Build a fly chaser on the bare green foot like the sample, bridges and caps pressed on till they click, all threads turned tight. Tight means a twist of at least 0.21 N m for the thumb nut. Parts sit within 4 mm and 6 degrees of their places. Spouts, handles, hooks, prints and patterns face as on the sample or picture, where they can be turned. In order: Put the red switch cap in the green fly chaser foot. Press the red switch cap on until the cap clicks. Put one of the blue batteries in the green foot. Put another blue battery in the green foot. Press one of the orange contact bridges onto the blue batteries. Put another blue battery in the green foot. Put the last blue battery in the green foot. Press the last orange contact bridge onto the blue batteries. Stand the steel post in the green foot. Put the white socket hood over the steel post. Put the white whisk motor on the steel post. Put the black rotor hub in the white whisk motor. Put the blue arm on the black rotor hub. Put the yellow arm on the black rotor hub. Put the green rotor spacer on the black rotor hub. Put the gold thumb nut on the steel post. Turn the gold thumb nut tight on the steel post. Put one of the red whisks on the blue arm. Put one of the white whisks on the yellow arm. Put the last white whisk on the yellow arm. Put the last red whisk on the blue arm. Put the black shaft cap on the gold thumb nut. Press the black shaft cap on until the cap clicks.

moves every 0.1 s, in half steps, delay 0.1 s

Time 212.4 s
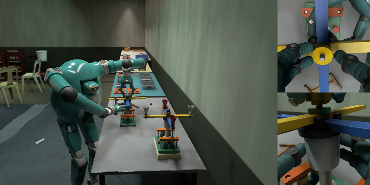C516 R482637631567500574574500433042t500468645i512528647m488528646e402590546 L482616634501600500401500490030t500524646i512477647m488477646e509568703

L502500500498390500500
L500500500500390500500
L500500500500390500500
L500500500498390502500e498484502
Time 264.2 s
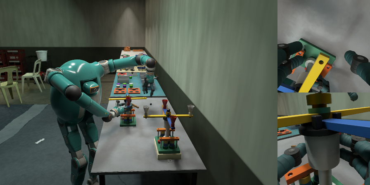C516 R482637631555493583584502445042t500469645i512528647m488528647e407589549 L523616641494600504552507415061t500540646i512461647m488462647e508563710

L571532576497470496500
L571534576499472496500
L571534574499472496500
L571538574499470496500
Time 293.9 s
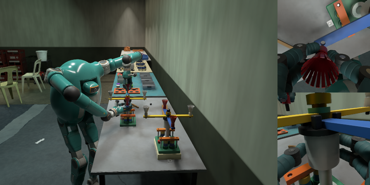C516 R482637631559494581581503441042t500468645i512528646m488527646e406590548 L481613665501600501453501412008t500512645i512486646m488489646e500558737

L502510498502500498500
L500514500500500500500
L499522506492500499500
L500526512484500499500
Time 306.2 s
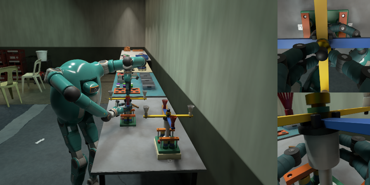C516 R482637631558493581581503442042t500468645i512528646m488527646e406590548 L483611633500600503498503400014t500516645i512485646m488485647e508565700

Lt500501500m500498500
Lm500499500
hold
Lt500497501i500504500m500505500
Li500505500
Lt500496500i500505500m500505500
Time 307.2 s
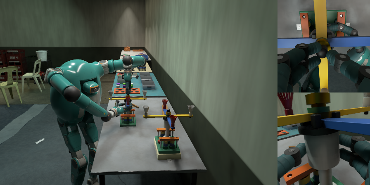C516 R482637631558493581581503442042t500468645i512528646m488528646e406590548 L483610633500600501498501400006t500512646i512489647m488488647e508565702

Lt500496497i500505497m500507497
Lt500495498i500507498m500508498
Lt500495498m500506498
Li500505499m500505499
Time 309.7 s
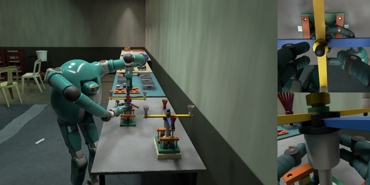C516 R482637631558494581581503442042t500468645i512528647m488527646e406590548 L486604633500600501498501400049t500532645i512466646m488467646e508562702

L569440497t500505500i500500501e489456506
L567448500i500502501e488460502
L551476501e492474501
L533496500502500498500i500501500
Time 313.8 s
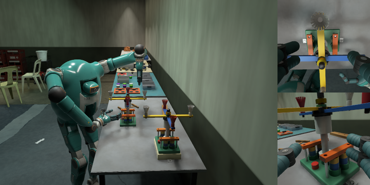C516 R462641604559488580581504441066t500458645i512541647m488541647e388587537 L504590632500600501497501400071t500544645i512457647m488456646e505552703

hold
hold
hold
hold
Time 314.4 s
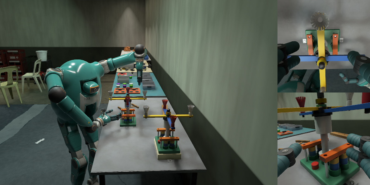C516 R462641604559488580581504441066t500458645i512541647m488541647e388588537 L504590632500600501497501400071t500544645i512457647m488456646e505552703

done
